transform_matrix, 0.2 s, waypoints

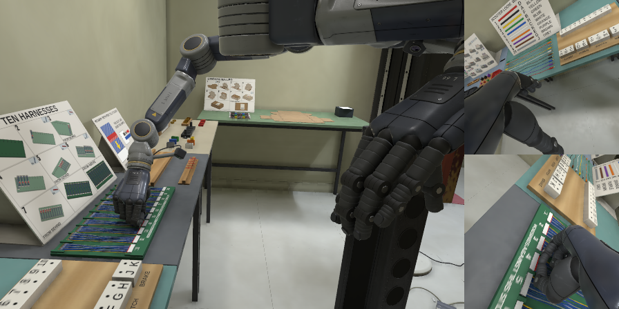R 526 -146 2, 1 0 -100, 37 93 0, 0, tips 17 40 106, 19 52 108, 6 43 72, -10 40 63, -21 39 58. L 303 380 274, 0 0 -100, -100 0 0, 96, tips 15 12 123, 21 -106 124, 4 -106 125, -13 -107 122, -28 -104 102. Base. Camera 559 603 411, -33 -90 -28, -94 33 4
right matrix: -0.929 0.369 0.006 0.526 0.369 0.929 -0.002 -0.146 -0.007 0.000 -1.000 0.002; gripper: 0.000; thumb: 0.017 0.040 0.106; index: 0.019 0.052 0.108; middle: 0.006 0.043 0.072; ring: -0.010 0.040 0.063; little: -0.021 0.039 0.058
left matrix: -0.001 -1.000 -0.003 0.303 -1.000 0.001 0.001 0.380 -0.001 0.003 -1.000 0.274; gripper: 0.096; thumb: 0.015 0.012 0.123; index: 0.021 -0.106 0.124; middle: 0.004 -0.106 0.125; ring: -0.013 -0.107 0.122; little: -0.028 -0.104 0.102
base: 0.000 0.000 0.000

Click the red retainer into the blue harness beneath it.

right matrix: -0.931 0.364 0.001 0.516 0.364 0.931 0.000 -0.142 -0.001 0.000 -1.000 0.002; thumb: 0.018 0.046 0.103; index: 0.020 0.045 0.104; middle: 0.006 0.043 0.069; ring: -0.010 0.040 0.060; little: -0.020 0.039 0.056
left matrix: 0.000 -1.000 -0.002 0.303 -1.000 0.000 0.001 0.380 -0.001 0.002 -1.000 0.274
